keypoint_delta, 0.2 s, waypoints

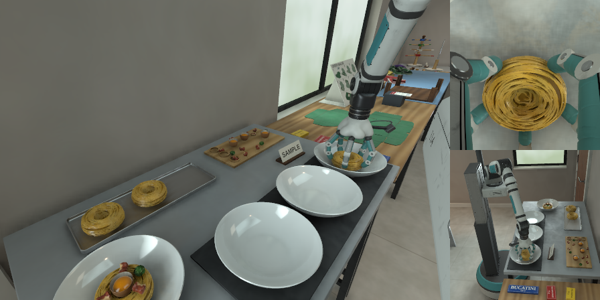R 418 416 717, 0 100 0, -94 0 -34, 92, tips 0 -54 147, 51 -17 147, 32 44 146, -32 44 147, -52 -17 146. Base. Camera 456, -1 46 89, 100 3 0

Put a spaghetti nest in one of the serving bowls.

R500501500487500495514501505t500505499i493502499m496494499r504494499l508502499 B500500500
